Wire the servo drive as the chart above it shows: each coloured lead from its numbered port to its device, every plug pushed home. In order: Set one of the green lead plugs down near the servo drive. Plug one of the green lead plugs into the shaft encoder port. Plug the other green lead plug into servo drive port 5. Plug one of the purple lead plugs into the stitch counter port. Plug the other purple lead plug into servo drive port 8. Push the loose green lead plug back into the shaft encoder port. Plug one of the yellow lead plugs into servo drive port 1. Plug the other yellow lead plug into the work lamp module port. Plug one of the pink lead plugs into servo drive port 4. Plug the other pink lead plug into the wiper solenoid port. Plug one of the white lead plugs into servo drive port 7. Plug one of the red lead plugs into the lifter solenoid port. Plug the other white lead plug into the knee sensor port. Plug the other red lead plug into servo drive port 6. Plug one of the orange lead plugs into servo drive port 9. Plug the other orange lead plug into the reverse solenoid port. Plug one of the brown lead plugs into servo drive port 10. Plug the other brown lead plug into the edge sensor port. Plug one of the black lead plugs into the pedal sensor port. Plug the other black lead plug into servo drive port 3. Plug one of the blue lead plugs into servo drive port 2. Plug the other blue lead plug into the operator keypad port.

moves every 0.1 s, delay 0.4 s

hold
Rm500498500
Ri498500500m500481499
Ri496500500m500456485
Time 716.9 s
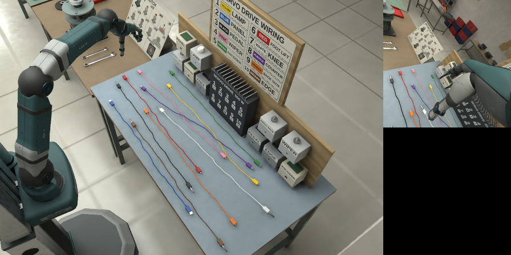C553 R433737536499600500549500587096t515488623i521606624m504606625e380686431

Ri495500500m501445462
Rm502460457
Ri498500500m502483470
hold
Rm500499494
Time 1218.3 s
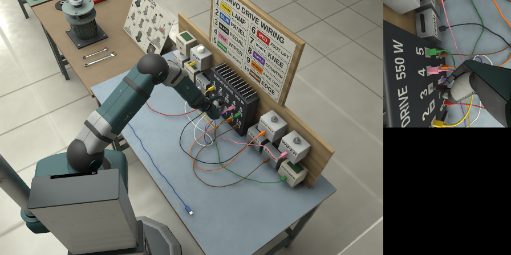C553 R532801507539537585518587454004t514533624i516560625m506545563e468684444

Rt504528488i505471486
Rt504528488
R502499502500500500500t504528488m500500499
R503499503i504471486
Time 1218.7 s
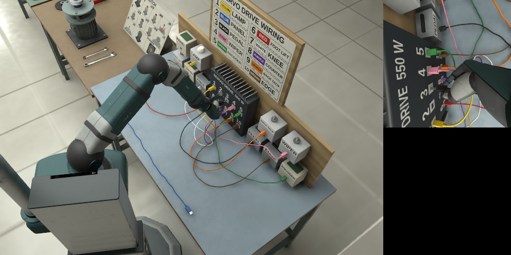C553 R532801507539537585518587454003t514534624i517559625m506545563e468684444

R504499504500501501500t505529488
R506499505
R507499507
R507499506500500501500t505529487i505470485
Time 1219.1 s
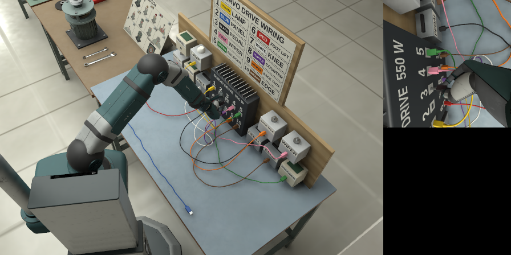C553 R532801507539537584517587454002t514534624i517559625m506545563e468684444

R506499506
R508499507500500500500
R508499507
R509500508
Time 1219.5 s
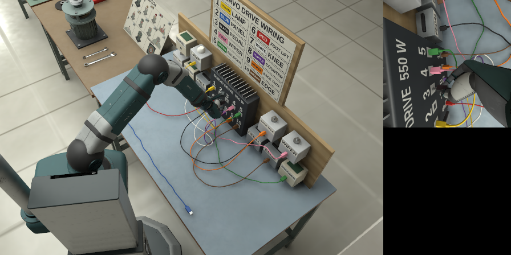C553 R533800508539538584515587453002t513535624i516559625m506545563e468684444

R510500509501501500500
R511500510
R512500510
R510500509
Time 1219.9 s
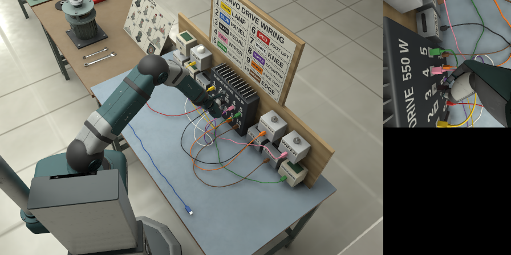C553 R534800509539539583515587453002t511535623i516559625m506545563e469685444

R509500508
hold
hold
hold
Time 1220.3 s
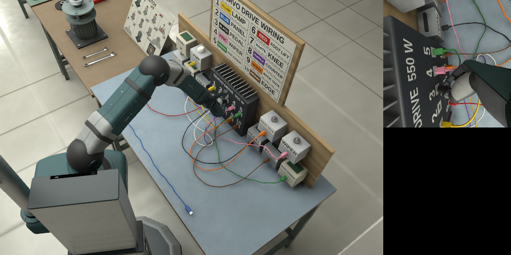C553 R536800510540539583514587453002t511535623i516559625m506545563e469686444

R503500503t507525490i505473487m500500501
R499499500t506512496i503486494m500501504
R499499499t505497500i500502499m500499508
R498499498t503491501i498508500m500499509
R494496491t503491501i498509500
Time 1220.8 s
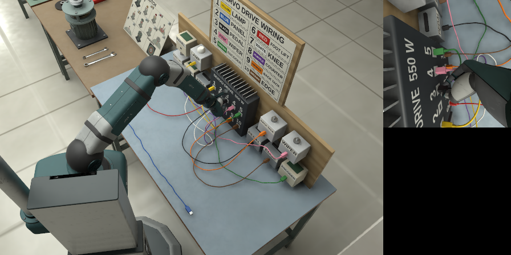C553 R536800510540539583514587453002t511535623i516559625m506545563e469686444

R489493483500501500500i498508501m500499504
R483489478t500498500i499505500m500500502
R478487477
R469483480500498500500i501500500
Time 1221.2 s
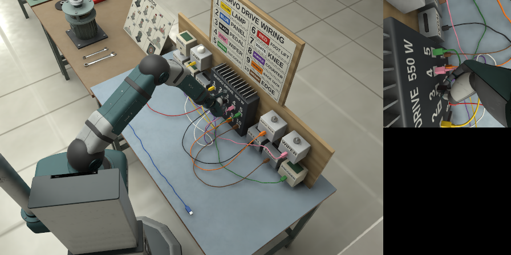C553 R535800508540538583514587453012t515528624i515565625m506544572e469684443

R461480483499495499500i500498500
R459481488498489495500
R461487494496482490500i500498500
R469495500495478486500
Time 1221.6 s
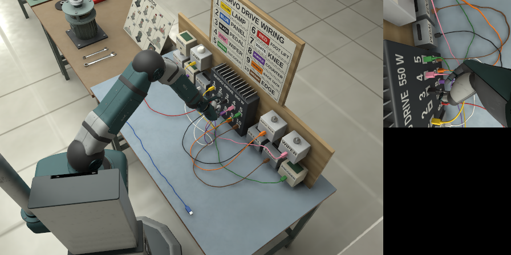C553 R523793498539538584515587453016t515526624i515570625m506544574e464674439

R477500505494477484500
R480503507494476483500
R481503507493476482500
R481503507493477481500
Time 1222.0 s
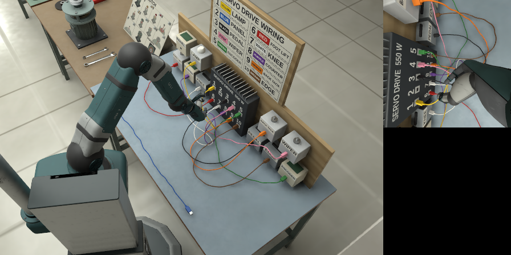C553 R508788496522539589541579455015t515526624i515568625m506544574e456666436

R481502508494478481500
R481502508493478481500
R482502507493480482500
R484502506495484485500
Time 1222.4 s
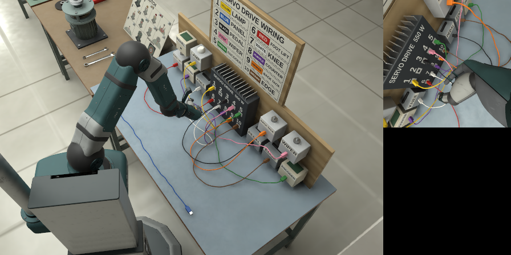C553 R500789498504544590571562466015t515526624i515568625m506544574e456667438

R489501505497489489500
R494500503498494495500
R497500501
R499500500500500500500
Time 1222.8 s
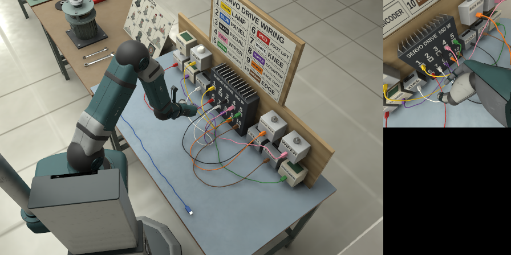C553 R492791501491554584592536487015t515526624i515568625m506544574e455669441

hold
B500500501
B499500507
B498500518
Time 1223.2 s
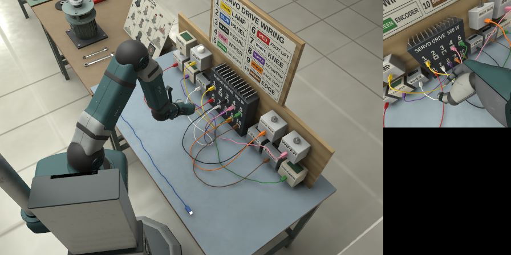C553 R491791501490555583594533490015t515526624i515568625m506544574e454669442

B497500532
R499500500 B496500544
B494500555
R499500500 B493500563
B493500571
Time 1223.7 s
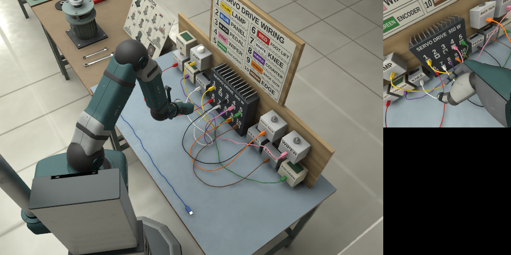C553 R487791503487555582594533493015t515526624i515568625m506544574e451669443

R499500500500500500500 B492499576
B492499578
B492499577
B492499575
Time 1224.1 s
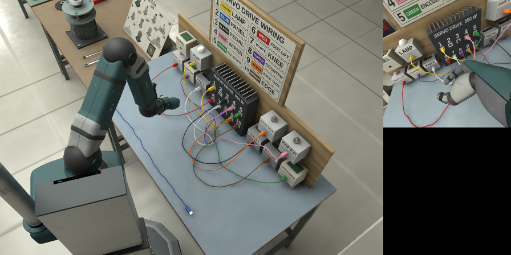C553 R465791511473555579594534509015t515526624i515568625m506544574e439669446

B492499571
B493500564
B494500555
B495500544
